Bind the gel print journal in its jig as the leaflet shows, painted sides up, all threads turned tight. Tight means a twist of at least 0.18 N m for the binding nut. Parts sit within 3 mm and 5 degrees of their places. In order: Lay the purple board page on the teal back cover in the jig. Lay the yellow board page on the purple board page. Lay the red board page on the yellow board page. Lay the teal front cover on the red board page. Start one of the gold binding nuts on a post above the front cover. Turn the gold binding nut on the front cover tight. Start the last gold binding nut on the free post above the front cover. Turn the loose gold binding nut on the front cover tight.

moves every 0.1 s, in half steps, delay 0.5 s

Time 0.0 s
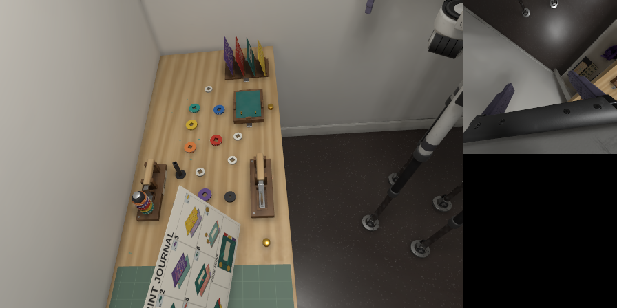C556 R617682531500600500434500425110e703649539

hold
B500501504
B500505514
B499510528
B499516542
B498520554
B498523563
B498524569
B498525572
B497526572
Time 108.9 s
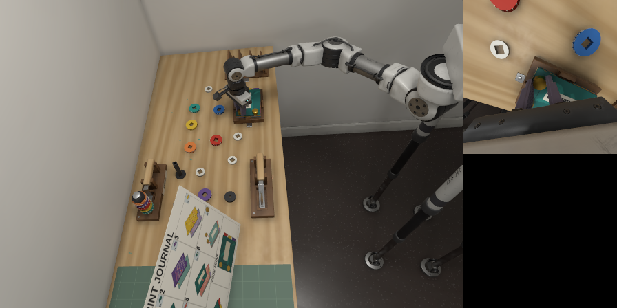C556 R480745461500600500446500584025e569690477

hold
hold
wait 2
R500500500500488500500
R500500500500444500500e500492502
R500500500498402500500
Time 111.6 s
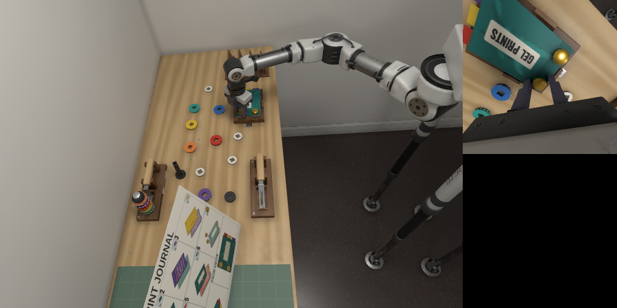C556 R480745461500600500579500439035e569686477

R500498500498378498500e500492500
R500500500498390498476
R500500500498434500500
R500500500498476500500
hold
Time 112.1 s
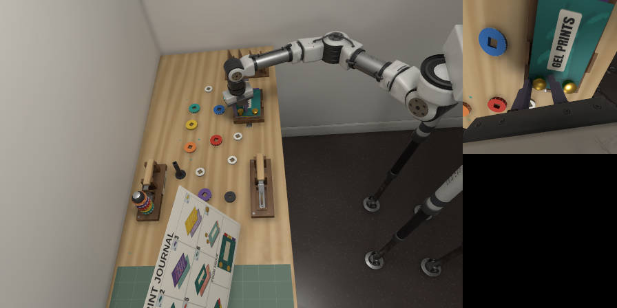C556 R480745461500600500589500545035e569685477

R500500500
hold
R500500500502512500500
R500502500502556500500e502496500
R500502500502598502500
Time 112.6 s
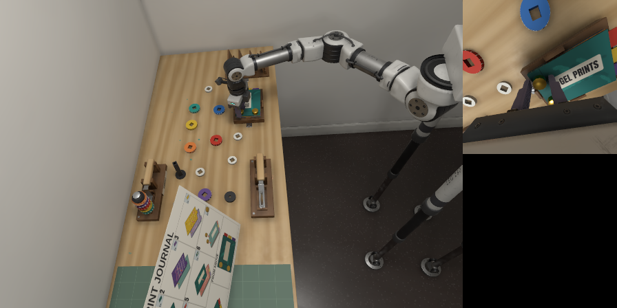C556 R480745461500600500535500594034e569685477

R500502500502618502500
R500500500502622500500e502500500
R500500500502622500500
R500500500504622500500
R500500500504622500500e498502498
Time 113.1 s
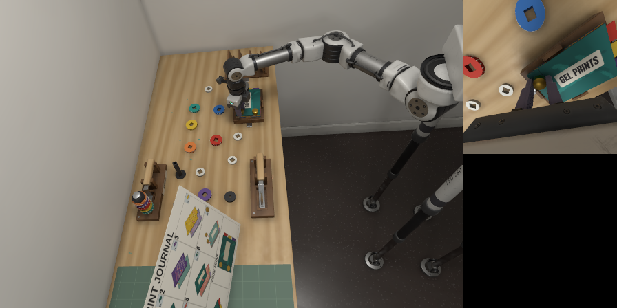C556 R480745461501600500550500586024e569684477

R500500500502622502500
R500502500502622502500e500502500
R500502500502622502500
R500502500502622502500e502498502
R502500500502622502500
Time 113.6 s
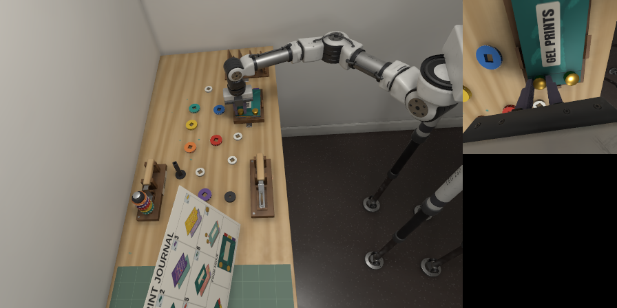C556 R480745461500600500600500494024e569686477

R502500500504622500500
R500502502504622500500e498504498
R500502502504622500500
R500502502502622502500e498506500
R500502500502622502500
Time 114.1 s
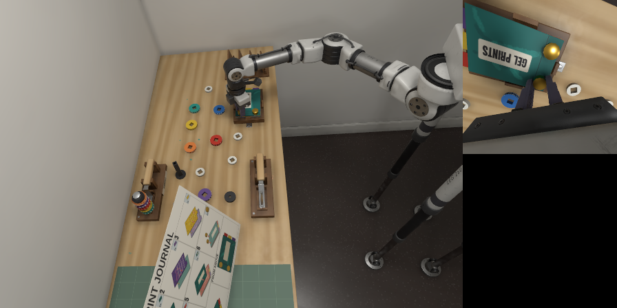C556 R480745461500600499548499412024e569686477

R500500500502622500500e502502500
R500500500504622500500
R500502500504622500500e498506498
R500500498502622500500
R500500498502622500500e498504498
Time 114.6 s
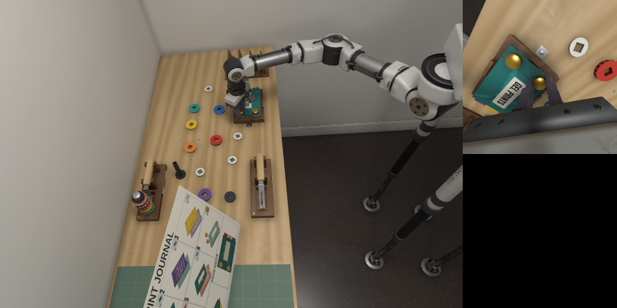C556 R480745461500600499433500426024e569688477

R500500500502620502500
R500500500502610502500e500504500
R498500500502568502500
R498500500502524500500
hold
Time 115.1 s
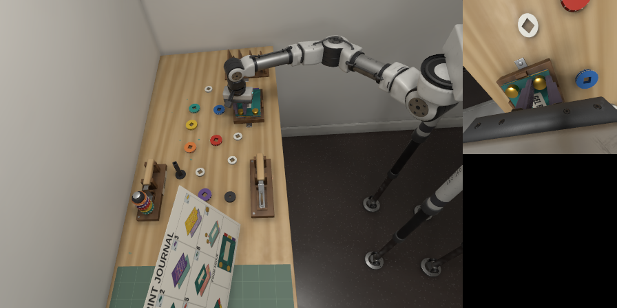C556 R480745461500600500402500518024e569690477

hold
R500500500500500502511
hold
hold
hold
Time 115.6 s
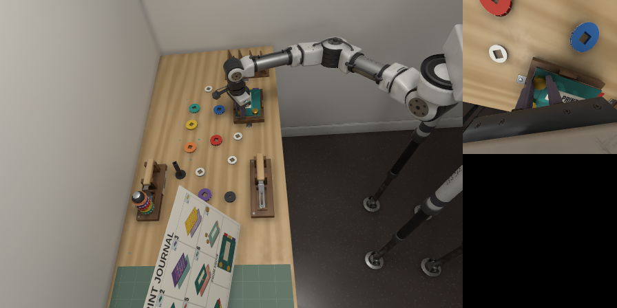C556 R480745461501600500449500586024e569690476

hold
hold
R500500500500488500500
R500500500500444498500
R500500500498402498500e500492500
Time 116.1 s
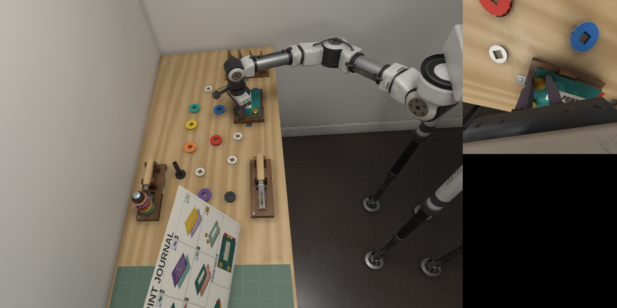C556 R480745461500600500449500586030e569690477

R500500500498382498500
R500500502498380500500e500492502
R500502500498378498500
R502500500498378498500e502490502
R502500500498378498500
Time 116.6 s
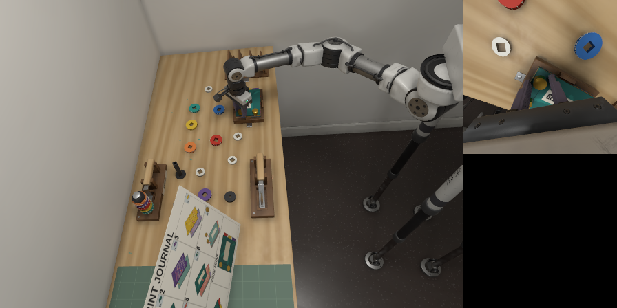C556 R480745461500600500435500576035e569690477

R500500502498378498500e498492500
R500500500498378498500
R500500500498378498500e498494500
R500500500496378498500
R498498500496378498500e502492500
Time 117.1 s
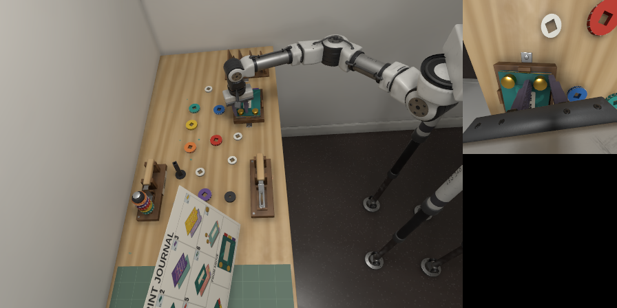C556 R480746461500600500403500476035e569688477

R500500498498380500500
R500500500498380500500e504494502
R500502500498378498500
R500500500498378498500e500492500
R500500500498378498500
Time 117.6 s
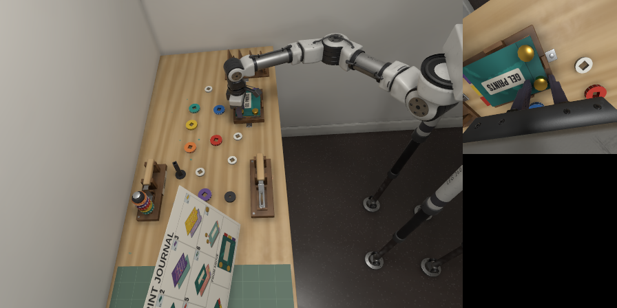C556 R480745461501600500490500400035e569687477

R500498502498378500500e502494502
R500498500498378500500
R500500500498378498500e498496498
R500502500498378498500
R500500500498378500500e502494502
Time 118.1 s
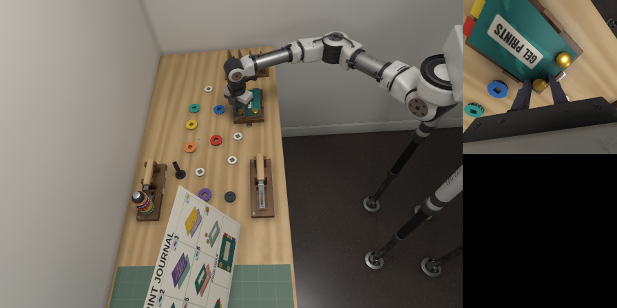C556 R480746461501600500585499448035e569686477

R500502500498378500500
R500498500498390500475
R500498500498434500500e498492500
R500502500500476500500
hold
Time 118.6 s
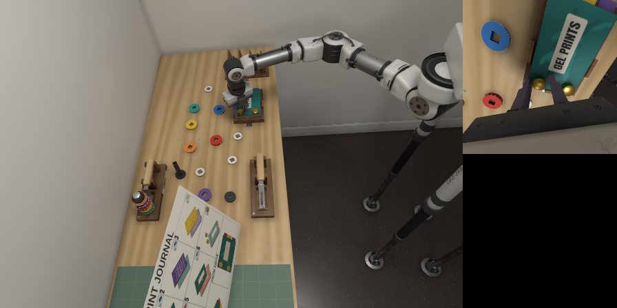C556 R480745461501600500584500554035e569685477

hold
hold
R500500500500512500500
R500500500502556500500
R500502500502598500500
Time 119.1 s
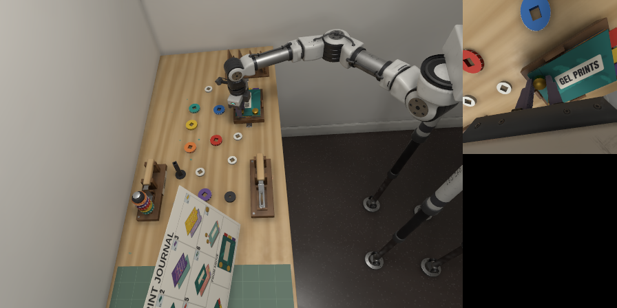C556 R480745461500600500535500594024e569684477

R500502500502618500500e498502498
R500502500504622500500
R500502502504622500500e502498500
R502502500502622500500
R502500500502622500500
R502500500504622500500e502500500
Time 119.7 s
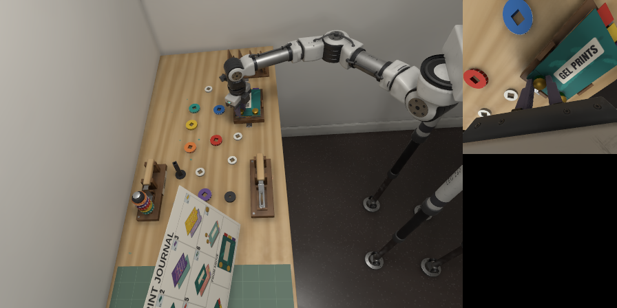C556 R480745461500600499567500574024e569685477

R500500502504622500500
R500502502502622502500e498504500
R500502502502622502500
R502500502504622502500e502502502
R502500500504622502500
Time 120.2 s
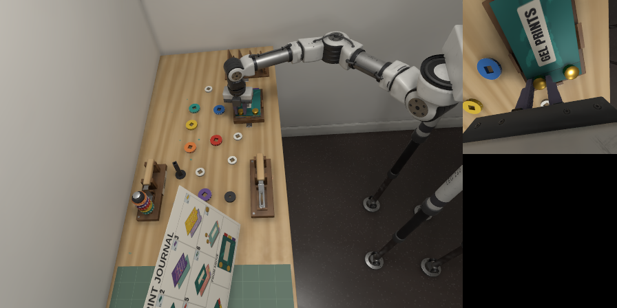C556 R480745461500600499596500472024e569686477

R502502500504622500500e500502500
R502502502504622500500
R500502502504622500500e502498500
R500502502504622500500
R500502500504622500500
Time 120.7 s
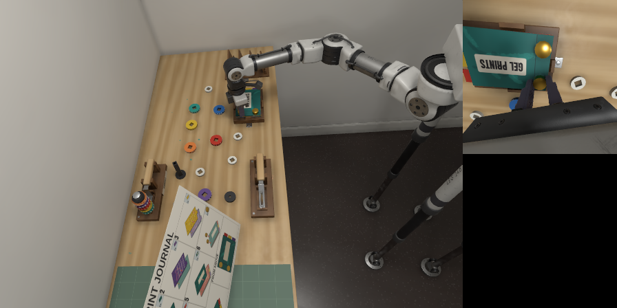C556 R480745461500600499516499401024e569687477

R500502500502622500500e496506498
R500502500502622500500
R500502500502622500500e496504498
R500502500502620500500
R500502500502620500500e498506498
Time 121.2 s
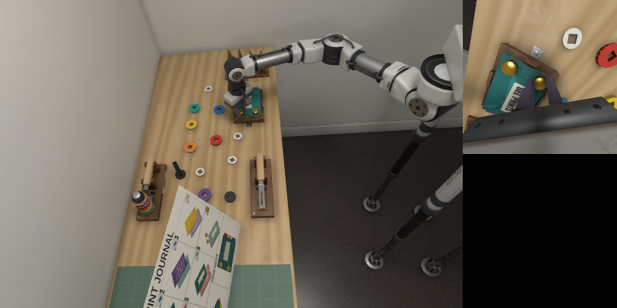C556 R480745461500600499418499443024e569688477

R500502500502610500500
R500502500502568500500
R500500500500524500500
hold
R500500498500500500500
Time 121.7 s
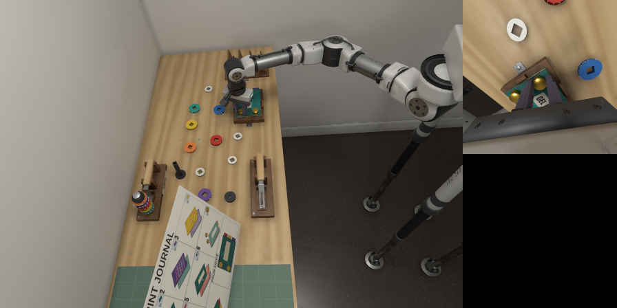C556 R480745461500600500413500549024e569690477

hold
hold
R500500500
R500500500500500500511
hold
hold
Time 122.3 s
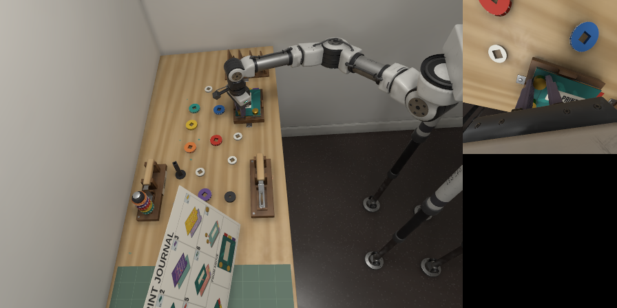C556 R480746461500600500449500586024e569691477

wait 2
R500500500500470500500e502492502
R500500500498424498500
R500500500498396498500
R500500500498386498500e498492500
R500500502498384500500
R500500502498386500500e500492502
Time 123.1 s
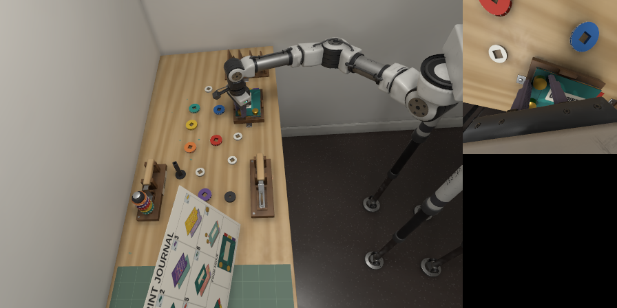C556 R480746461500600500449500586035e569691477

R500502500498386498500
R500500498498384498500e498490500
R500500498498384498500
R500498500498384498500e500492500
R500500500498386498500
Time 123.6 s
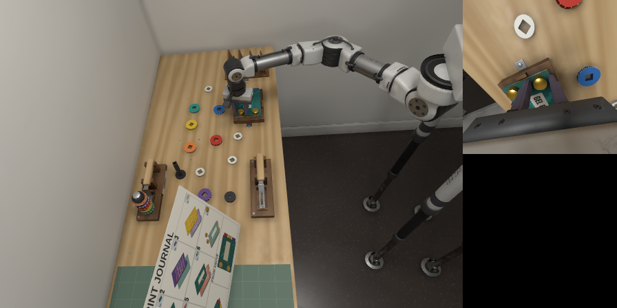C556 R480745461500600500401500515035e569689477

R500500502498386500500e500492502
R500500500498384500500
R500498500498384498500
R500500500498384498500e500492500
R500502500498386498500
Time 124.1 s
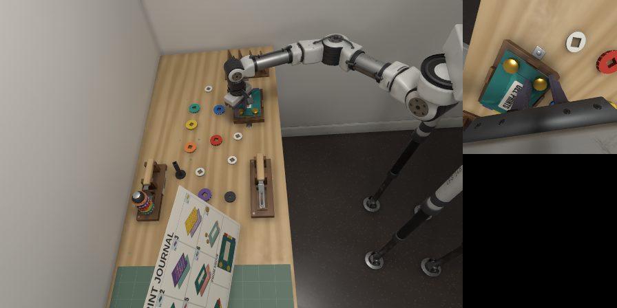C556 R480746461500600500439500421035e569687477

R500500500498386498500
R500500500498386498475e502496500
R500500500498414500500
R500500500500460500500
R500500500500490500500
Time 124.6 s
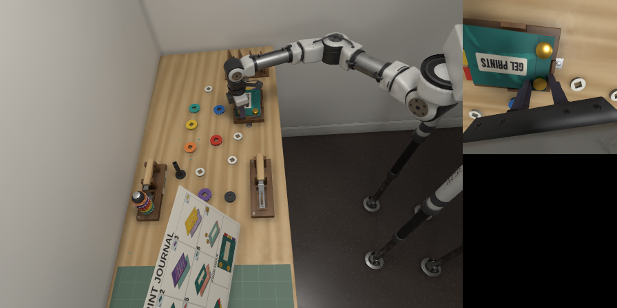C556 R480746461500600500540500408035e569686477

hold
hold
hold
R500500500500528500500
R500500500502570500500
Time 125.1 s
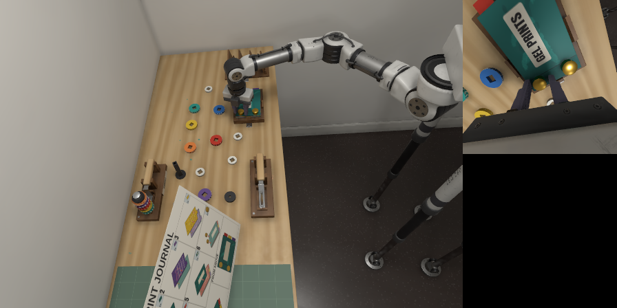C556 R480746461500600500594500465035e569685477

R500500500502596502500e498502500
R500500500502604502500
R500500500502606502500e504498502
R500500500502606500500
R500500502504606500500
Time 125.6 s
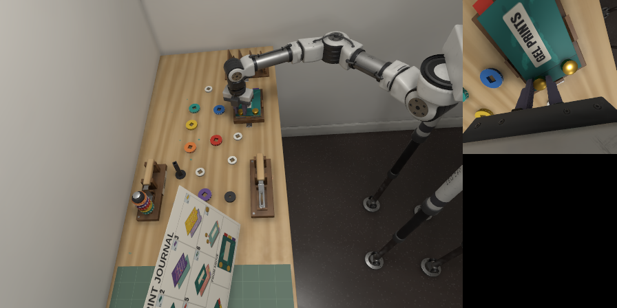C556 R480746461500600500591499459024e569686477

R500500500504606502500e498502500
R500500500504606502500
R500500500502606502500e498502500
R500500500502606500500
R500500500502606500500e496502498
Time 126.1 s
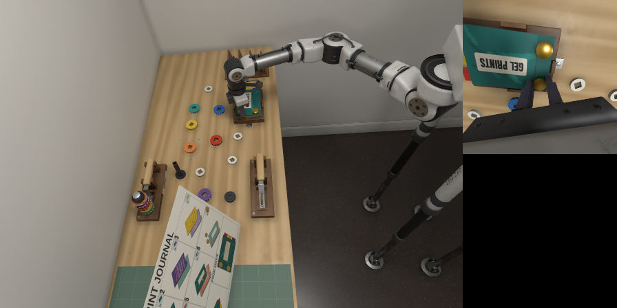C556 R480746461501600499521499402024e569686477

R500500500502606500500
R500500500502606500500e502500500
R502500500502604500500
R502500500502602500500
R500500500502590500500
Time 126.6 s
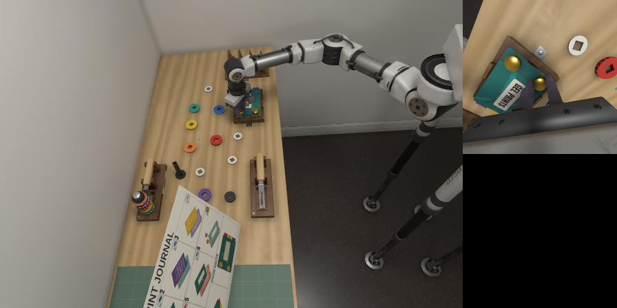C556 R480746461500600500438500422024e569688477

R500500500502572500500e496500498
R500500500500548500500
R502500500500522500500
hold
R502500500500502498500
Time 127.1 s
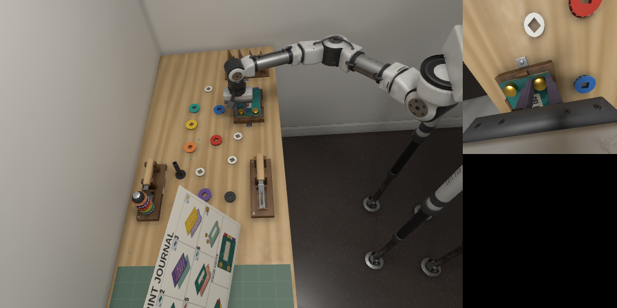C556 R480746461500600500401500516024e569689477

hold
R502500500500502498522
hold
hold
hold
R500500500500500500500
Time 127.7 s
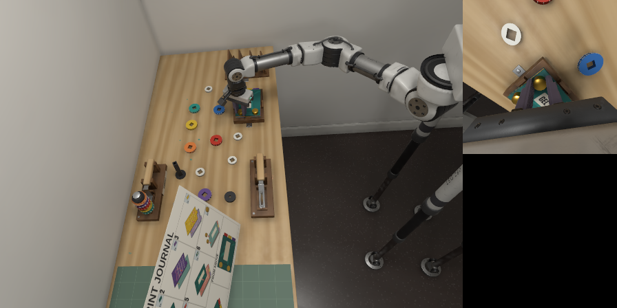C556 R480746461500600500414500550024e569689477

hold
R500500500500500500507
R500494500
R500484500500500500522
R504466500
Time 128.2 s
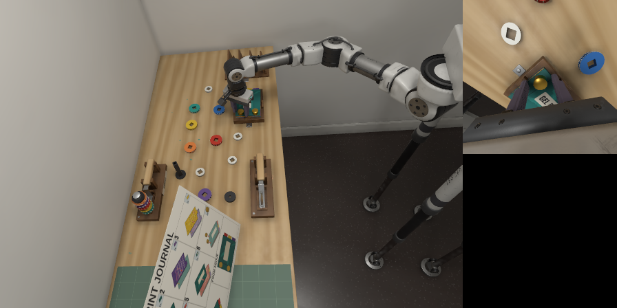C556 R480746461500600500414500551046e569689477

R508448499500500500533
R520432498e517466514
R534418499500500500520e524456520
R546414500e532458523
R548416499e534454521
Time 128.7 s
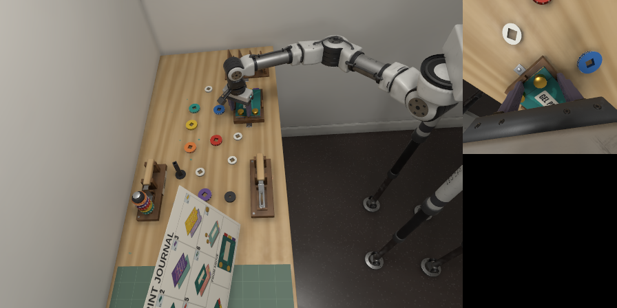C556 R480743461500600500414500551074e569689477

R540432500e531450517
R530452501e527454513
R516474500
R506492499
hold
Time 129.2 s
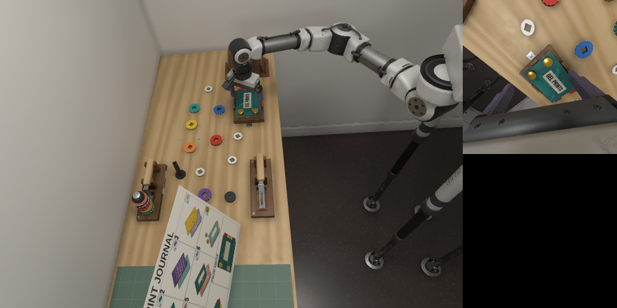C556 R488723461500600500414500551110e574680481

hold
hold
hold
hold
hold
